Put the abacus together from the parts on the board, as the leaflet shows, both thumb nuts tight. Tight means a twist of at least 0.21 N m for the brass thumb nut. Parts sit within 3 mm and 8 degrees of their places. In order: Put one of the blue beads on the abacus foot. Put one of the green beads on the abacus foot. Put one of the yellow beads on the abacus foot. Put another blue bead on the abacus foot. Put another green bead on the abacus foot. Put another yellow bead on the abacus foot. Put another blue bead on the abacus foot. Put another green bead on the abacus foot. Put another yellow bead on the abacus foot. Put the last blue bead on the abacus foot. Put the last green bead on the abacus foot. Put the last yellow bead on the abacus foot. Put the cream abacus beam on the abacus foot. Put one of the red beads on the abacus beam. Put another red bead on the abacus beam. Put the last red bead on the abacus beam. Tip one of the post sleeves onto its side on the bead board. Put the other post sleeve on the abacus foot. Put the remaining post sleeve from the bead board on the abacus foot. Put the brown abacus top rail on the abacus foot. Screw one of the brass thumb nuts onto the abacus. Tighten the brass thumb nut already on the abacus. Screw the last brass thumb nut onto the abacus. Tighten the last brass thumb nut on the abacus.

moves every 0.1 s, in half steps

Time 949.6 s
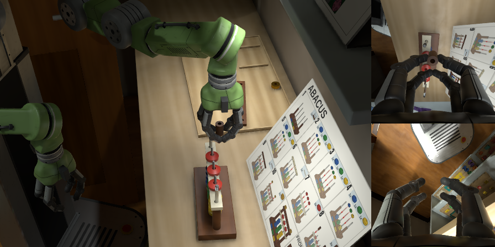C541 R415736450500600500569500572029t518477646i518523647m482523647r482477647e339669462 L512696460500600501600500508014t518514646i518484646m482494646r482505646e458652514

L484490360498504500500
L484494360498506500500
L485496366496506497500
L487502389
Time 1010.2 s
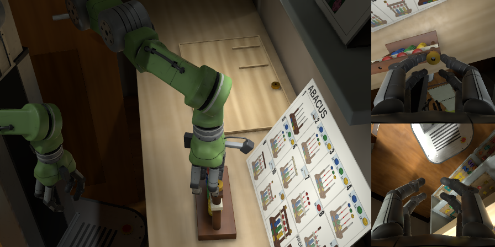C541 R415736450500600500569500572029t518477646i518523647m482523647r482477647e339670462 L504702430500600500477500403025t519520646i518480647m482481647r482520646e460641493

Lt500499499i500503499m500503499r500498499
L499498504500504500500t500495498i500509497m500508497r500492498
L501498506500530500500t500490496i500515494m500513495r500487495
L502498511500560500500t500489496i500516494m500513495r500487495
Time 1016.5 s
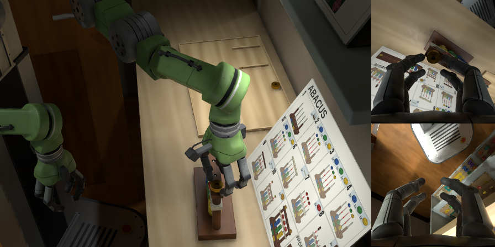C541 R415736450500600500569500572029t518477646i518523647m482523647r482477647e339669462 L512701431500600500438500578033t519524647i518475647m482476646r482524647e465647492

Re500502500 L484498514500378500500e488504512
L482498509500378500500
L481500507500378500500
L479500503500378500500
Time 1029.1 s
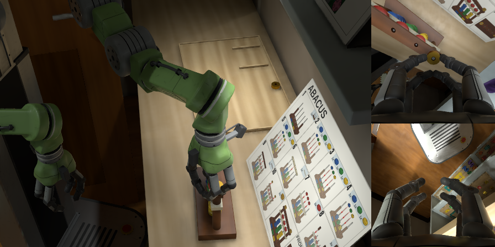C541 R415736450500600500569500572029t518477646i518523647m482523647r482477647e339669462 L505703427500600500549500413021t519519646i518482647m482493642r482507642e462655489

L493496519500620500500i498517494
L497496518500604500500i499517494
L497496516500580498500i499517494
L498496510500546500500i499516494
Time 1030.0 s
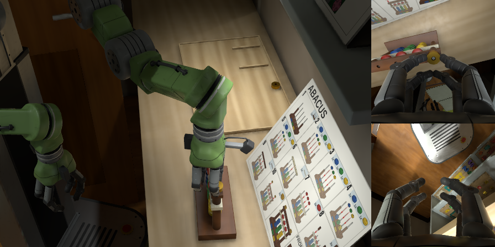C541 R415736450500600500569500572029t518477646i518523647m482523647r482477647e339669462 L504703430500600500480500402022t519519646i518481647m482493642r482507642e461658491

L498494502t500501500i500499500m500499500r500501500
Lt500501500i500499500
L498496502500496500500t500502500i500499500m500498500r500502500
L498496498500472500500t500502500i500498500m500497500r500503500
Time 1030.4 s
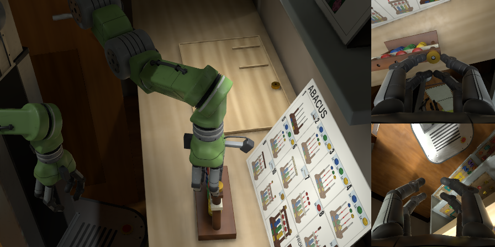C541 R415736450500600500569500572029t518477646i518523647m482523647r482477647e339669462 L504702430500600500483500401026t519521647i518479647m482492642r482508642e461658491

L499496492500444498500t500505500i500496500m500492502r500508502
L502496488500414498500t500503500m500489503r500511503
L502496486500396500500t499502500m500489503r500511503
L506496489500388500500m500491503r500509503
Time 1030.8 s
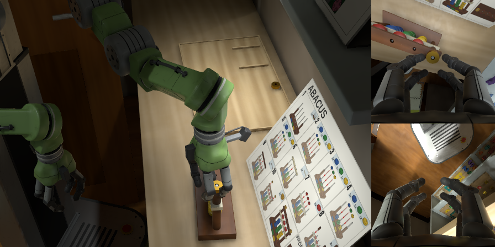C541 R415736450500600500569500572029t518477646i518523647m482523647r482477647e339669462 L505702427500600500545500411033t519525647i518476647m482481645r482519645e462654489

L508496489498386500500
L511496492498384500500m500496501r500504501
L513498494500384500500
L517498497500384500500
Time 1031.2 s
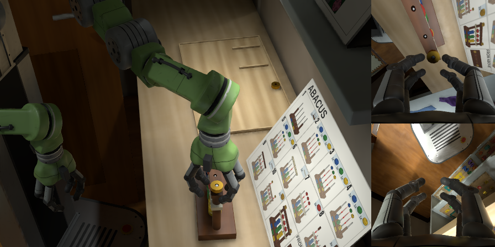C541 R415736450500600500569500572029t518477646i518523647m482523647r482477647e339669462 L507701424500600500596500473034t518525647i518475647m482476647r482524647e463649487

L516498501500386498500
L515498504500386498500e508486501
L515496506498386500500e510492502
L515498510498384500500
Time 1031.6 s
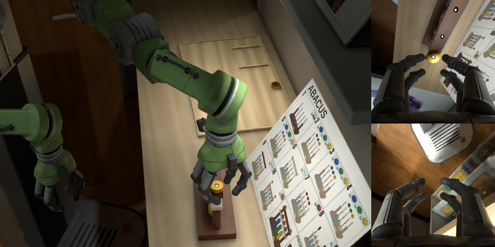C541 R415736450500600500569500572029t518477646i518523647m482523647r482477647e339669462 L511701425500600500585500553034t518525647i518475647m482476647r482525647e465645487

L512498514500384500500
L509500518500384500500
L507500517500388500500
L503502517500404500500
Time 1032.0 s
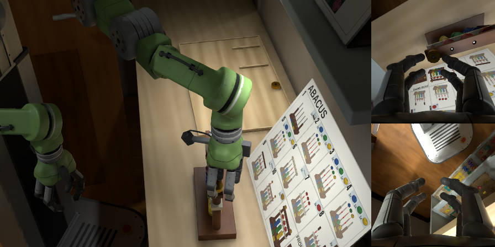C541 R415736450500600500569500572029t518477646i518523647m482523647r482477647e339669462 L513701428500600500520500598034t518525647i518475647m482476647r482525647e466643489

L500502514500426500500
L498500510498458500500
L499498506498484500500
hold
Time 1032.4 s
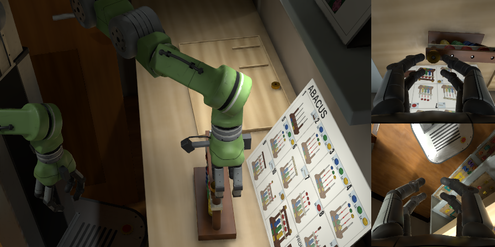C541 R415736450500600500569500572029t518477646i518523647m482523647r482477647e339669462 L513702429500600499494501600034t518525647i518475647m482476647r482525647e466643490

L498500502
Lt500497500i500504499m500503500r500497500
L498502502502500500500t500495500i500506499m500505500r500495500
L498502502t500495500m500505500r500495500
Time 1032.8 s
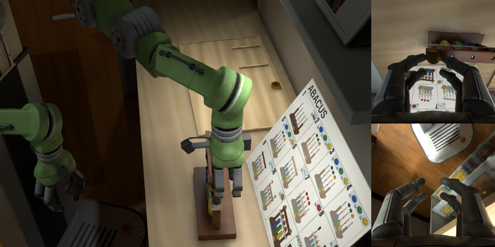C541 R415736450500600500569500572029t518477646i518523647m482523647r482477647e339669462 L513702429500600500494500600026t518521647i518479646m482479647r482521647e466643490

L498502502t500495500i500505500m500505500r500495500
Lt500499500i500504500m500505500r500495500
Li500499500m500505500r500495500
Li500499500m500505500r500495500
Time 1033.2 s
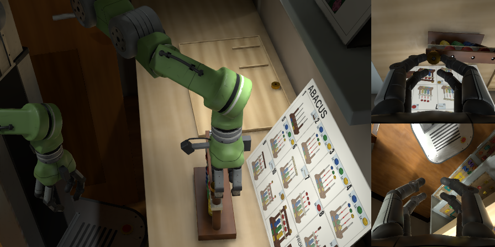C541 R415736450500600500569500572029t518477646i518523647m482523647r482477647e339669462 L513703429500600500494500600024t518521647i518480647m482484647r482516647e466643490

Lm500505500r500495500
Lm500505500r500495500
Lm500505500r500495500
L500498502500504500500m500505500r500495500
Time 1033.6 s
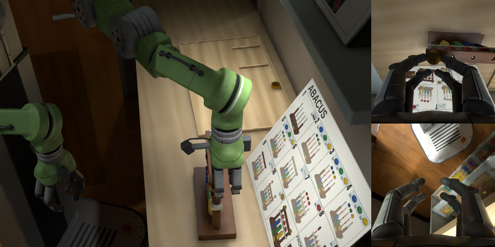C541 R415736450500600500569500572029t518477646i518523647m482523647r482477647e339669462 L513703429500600501494499600025t518521647i518480647m482490647r482510647e466643490

L498498498500522500500m500505500r500495500
Re502500500 L499498494500544500500m500505500r500495500e501508494
L497498491500568500500t500490496i500514495m500512494r500488494
L496498489498584500500t500480492i500526489m500523486r500477486
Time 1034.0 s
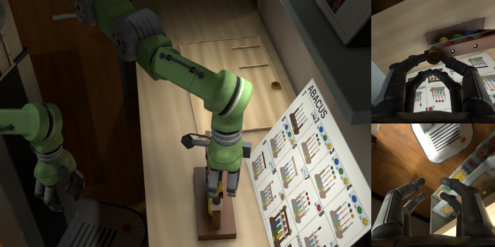C541 R415736450500600500569500572029t518477646i518523647m482523647r482477647e339669462 L513703427500600501530499595022t518519646i518482646m482494646r482506646e467644489

L492498489498590500500t500474488i500535482m500532478r500468478
L491496491500588500500m500530479r500470479
L491496493500576500500t500475488m500530479r500470479
L491496494500560500500
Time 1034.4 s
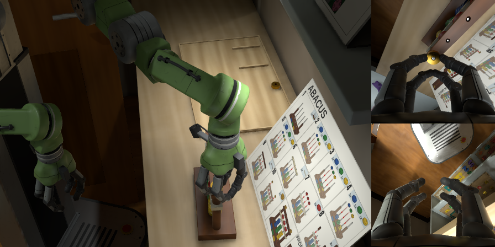C541 R415736450500600500569500572029t518477646i518523647m482523647r482477647e339669462 L511703425500600501578499563020t519518646i518483646m482495645r482505645e466644487

L494496499500536500500
hold
hold
hold
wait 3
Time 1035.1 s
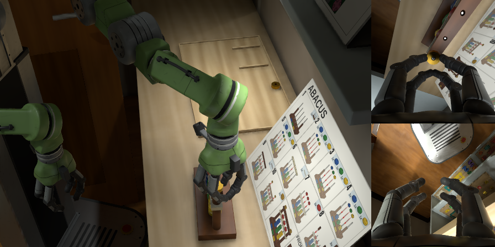C541 R415736450500600500569500572029t518477646i518523647m482523647r482477647e339669462 L511703425500600501584499555020t519518646i518483646m482495645r482505645e466645487

L498494502
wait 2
L496494501498516502500
L494494499498530502500
L494496499500538500500
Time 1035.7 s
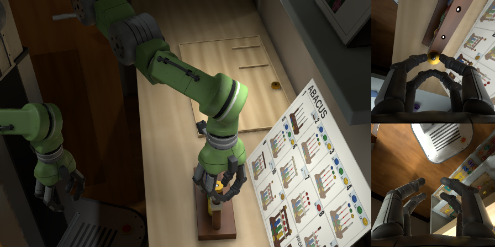C541 R415736450500600500569500572029t518477646i518523647m482523647r482477647e339669462 L511703425500600500590500543020t519518646i518482646m482495645r482505645e466645487

L494496499500538500500
L494494501500538500500
L494494501500538500500
L492496501500538500500
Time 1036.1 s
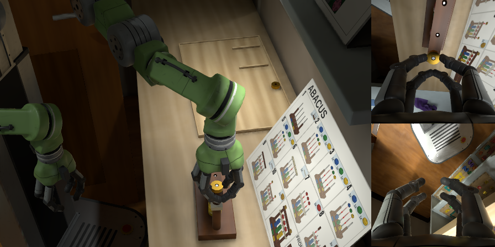C541 R415736450500600500569500572029t518477646i518523647m482523647r482477647e339669462 L509703424500600500599500516020t519518646i518482646m482495645r482505645e465646487

L492496501500538500500
L491494503500538500500
L493494503500538500500
L493496503500538500500
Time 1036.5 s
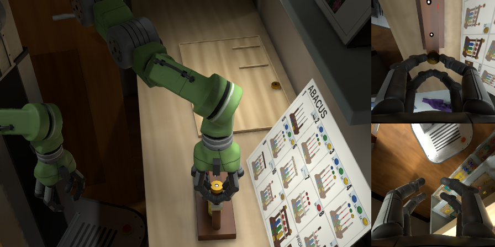C541 R415736450500600500569500572029t518477646i518523647m482523647r482477647e339669462 L508703424500600500599500489020t519518646i518482646m482495645r482505645e464648487

L493496503500538500500i501534482r500470480
L493494505500538500500
L493494505500534500500
L495496503500522500500i501535482
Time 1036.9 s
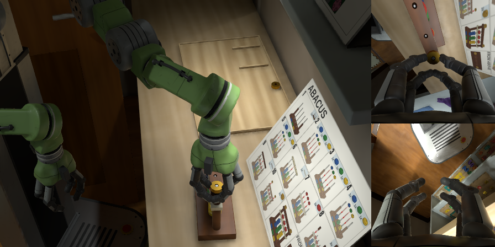C541 R415736450500600500569500572029t518477646i518523647m482523647r482477647e339669462 L507703424500600500594500465020t519518646i518482646m482495645r482505645e463649488

Li501535482
Li501535481
hold
Li501535481
Li501535481
Li501535481
Li501535481
Li502535481
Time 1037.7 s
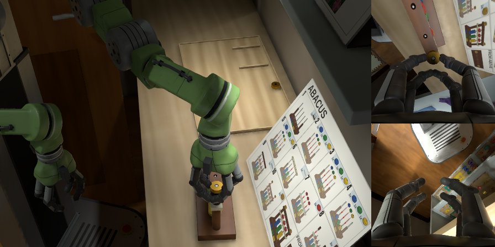C541 R415736450500600500569500572029t518477646i518523647m482523647r482477647e339669462 L507703424499600500593500464020t519518646i518482646m482495645r482505645e463649488

L499496504500504498500i502535481
L497494506500516498500i502535481
L495494505500530500500t499476489i502535481
L495496505500538500500i502535481
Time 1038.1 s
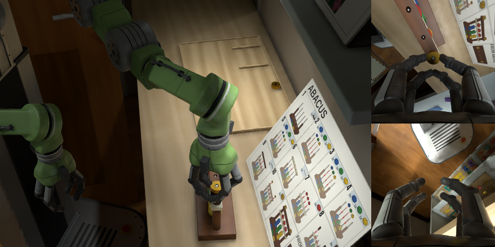C541 R415736450500600500569500572029t518477646i518523647m482523647r482477647e339669462 L506703425500600500587500452020t519518646i518482646m482495645r482505645e463650488

L495496507500538500500i502535481
L493496507500538500500i502535481
L495496507500536500500i502535481
L497496506500524498500i502535481
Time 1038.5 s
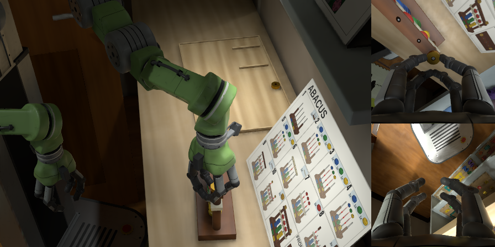C541 R415736450500600500569500572029t518477646i518523647m482523647r482477647e339669462 L506703425499600500573500431020t519518646i518482646m482495645r482505645e463652488

Li502535481
Li502535481
Li502535481
L499494504500502500500i502535481
L497494506500512500500i502535481
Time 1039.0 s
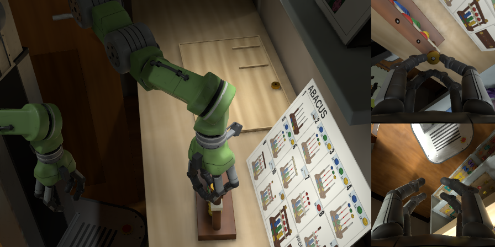C541 R415736450500600500569500572029t518477646i518523647m482523647r482477647e339669462 L505703425500600500571500430020t519518646i518482646m482495645r482505645e462652488

L497496506500524500500i502535481
L497496508500530500500i502535481
L495494507500530500500i502535481
L495496507500530500500i502535481
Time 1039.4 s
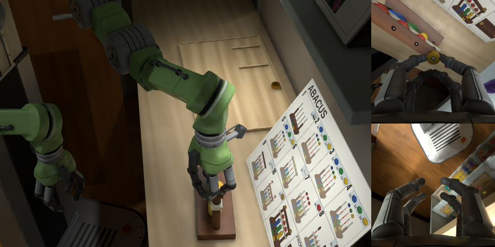C541 R415736450500600500569500572029t518477646i518523647m482523647r482477647e339669462 L505703426499600500556500417020t519518646i518482646m482495645r482505645e462653489

L497496508500528500500i502535481
L499496506500518498500i502535481
L499496504500508498500i503535481
Li503535481
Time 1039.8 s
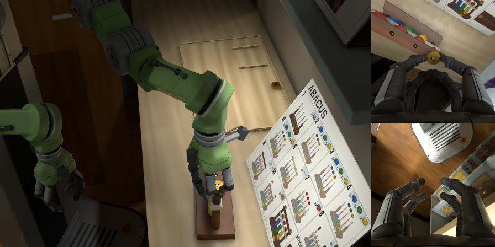C541 R415736450500600500569500572029t518477646i518523647m482523647r482477647e339669462 L505703427500600500548500412020t519518646i518482646m482495645r482505645e462654489

Li503535481
Lt499481492i502527487m500524486r500476486
Lt500493498i501510497m500509496r500491496
Lt500501500i500499500m500499500r500501500
Lt500501500i500499500
Lt500502500i500499500m500499500r500501500
Lt500503500i500500499m500498500r500502500
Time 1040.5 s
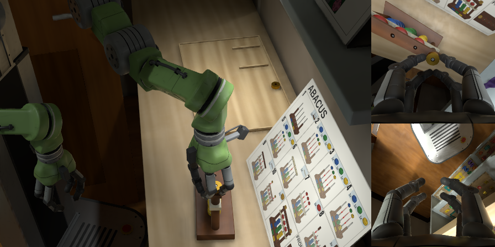C541 R415736450500600500569500572029t518477646i518523647m482523647r482477647e339669462 L505702427500600500547500412026t519520647i518478647m482493646r482507646e462654489

Lt500506500i500496499m500493500r500507500
Lt499508500i500491499m500483500r500517500
Lt499505500m500484501r500516501
Lt499501500i500496500m500488501r500512501
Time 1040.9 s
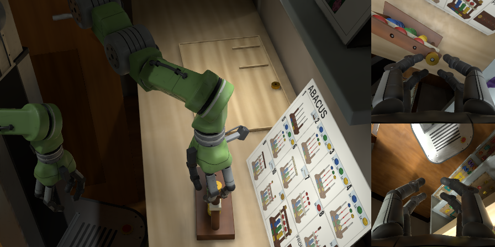C541 R415736450500600500569500572029t518477646i518523647m482523647r482477647e339669462 L505702427500600500547500412040t519528647i518472646m482480646r482520646e462654489

L497494504i500502500
L499470506500492500500
L497448516500482502500t500499500
L496442552498466502500e498508526
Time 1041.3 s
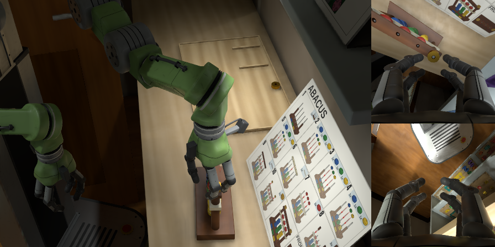C541 R415736450500600500569500572029t518477646i518523647m482523647r482477647e339669462 L505697428500600500552500415038t518527647i518473646m482475647r482525647e462652490

L495456592500452502500m500499500
L503478620500446502500
Re500510500 L510496629500444502500
L524510629499442504500
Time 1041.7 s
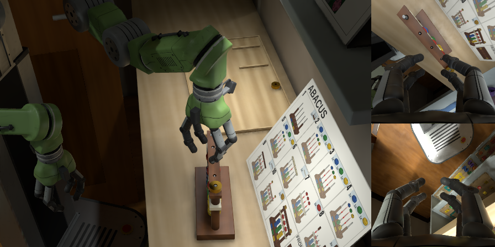C541 R415736450500600500569500572029t518477646i518523647m482523647r482477647e339669462 L505691449500600498579498439037t518526647i518474646m482474647r482526647e458658505

L537516625501442504500
L552520622501444504500
L558522617502444502500
L563524615500444502500
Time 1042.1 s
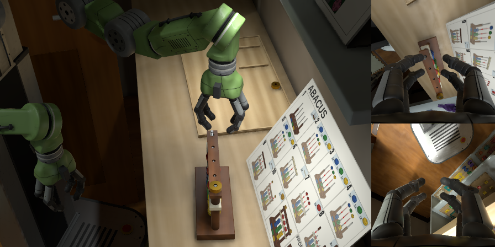C541 R415736450500600500569500572029t518477646i518523647m482523647r482477647e339670462 L515695474499600496597500475037t518526647i518474646m482474647r482526647e458661520

L563524613500444500500
L563524613500444500500
L561522613498444500500
L559522613498444500500
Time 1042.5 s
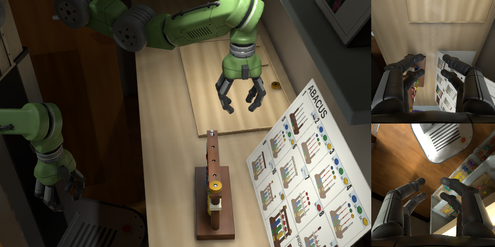C541 R415736451500600500569500572029t518477646i518523647m482523647r482477647e339670462 L528700497500600495599501515037t518526647i518474646m482474647r482526647e462664530

L561522611500444498500
L561522611500444498500
L561522611498444498500
L561522611498444498500
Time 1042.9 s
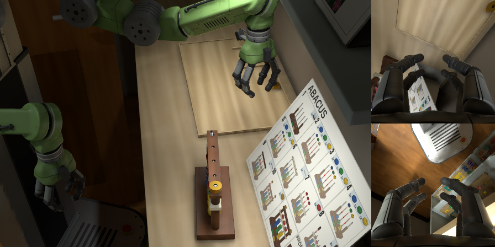C541 R415736451500600500569500572029t518477646i518523647m482523647r482477647e339670462 L541705520502600494585501553037t518526647i518474646m482474647r482526647e467665539

L561522611501444496500
L561520611501444496500
L561522611501444496500
L561520611501444496500
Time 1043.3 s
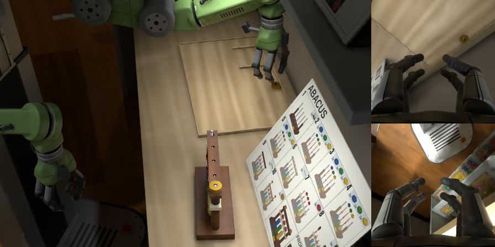C541 R415736451500600500569500572029t518477646i518523647m482523647r482477647e339670462 L554710544505600495557501582037t518526647i518474646m482474647r482526647e475663548

L562522609501444496500
L555532598501446494500
L548546582501450494500
L529558549501458496500
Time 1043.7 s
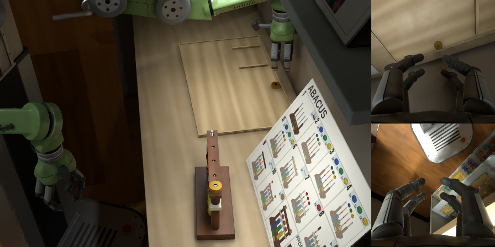C541 R415736451500600500569500572029t518477646i518523647m482523647r482477647e339670462 L566718564508600497521501598037t518526647i518474646m482474647r482526647e484659556

L511562520503466496500
L500564502503478496500
L499558496503490496500
L499536496
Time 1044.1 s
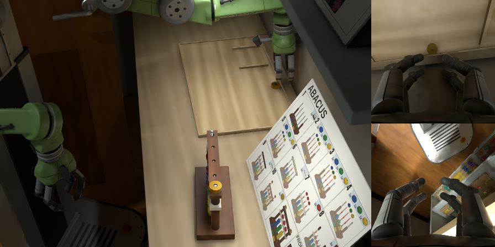C541 R415736451500600500569500572029t518477646i518523647m482523647r482477647e339670462 L567731568509600499504500600037t518526647i518474646m482474647r482526647e485661557

L499512496500500498500
hold
hold
hold
hold
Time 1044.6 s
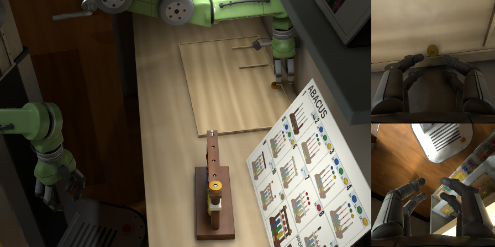C541 R415736451500600500569500572029t518477646i518523647m482523647r482477647e339670462 L567733567510600500504500600037t518526647i518474646m482474647r482526647e485662557

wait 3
L498498498
hold
L498500498
hold
Le502464500
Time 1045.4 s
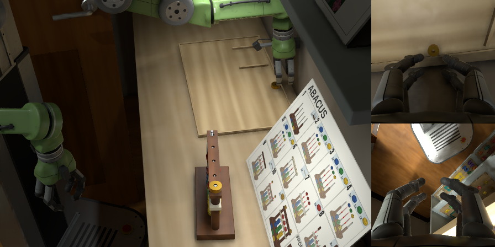C541 R415736451500600500569500572029t518477646i518523647m482523647r482477647e339670462 L567733567510600500504500600037t518526647i518474646m482474647r482526647e485662557

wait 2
L494512499
L492526499500498498500
L492532501
L496528501
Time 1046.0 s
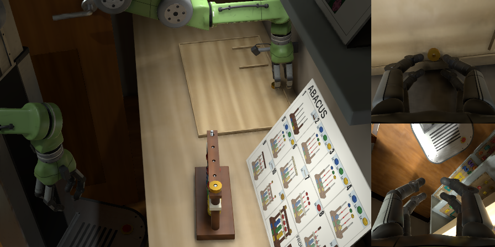C541 R415736451500600500569500572029t518477646i518523647m482523647r482477647e339670462 L566737567510599500503500600037t518526647i518474646m482474647r482526647e484663557

L498516500500500500500
hold
hold
hold
hold
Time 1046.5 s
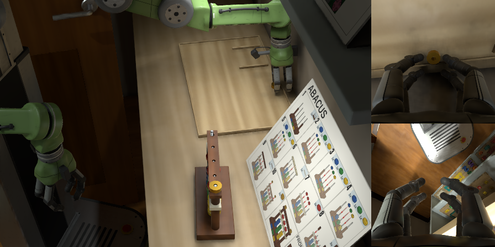C541 R415736451500600500569500572029t518477646i518523647m482523647r482477647e339670462 L567740567510599500503500600037t518526647i518474646m482474647r482526647e485663557

Lt500495500i500504501m500506500r500494500
hold
Lt500495500i500505500m500506500r500494500
Lt500495500i500506500m500506500r500494500
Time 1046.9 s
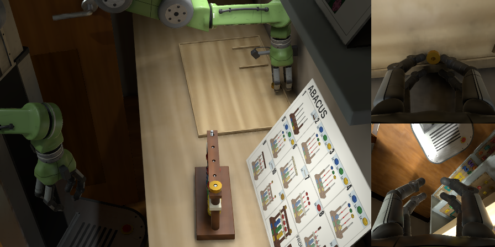C541 R415736451500600500569500572029t518477646i518523647m482523647r482477647e339670462 L567740567510599500503500600027t518521647i518478647m482480647r482520647e485663557

Lt500495500i500506500m500506500r500494500
Lt500499500i500501500m500506500r500494500
Lm500506500r500494500
Lt500500499m500506499r500494499
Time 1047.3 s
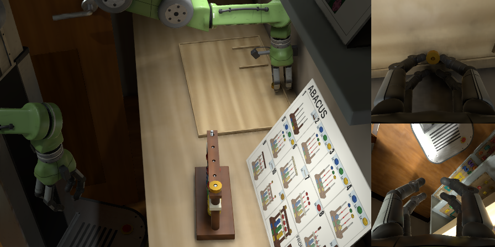C541 R415736451500600500569500572029t518477646i518523647m482523647r482477647e339670462 L566740567510599500503500600026t518520647i518478647m482487647r482513647e485663557

Lm500506499r500494499
Lm500506500r500494500
hold
Lm500504500r500496500
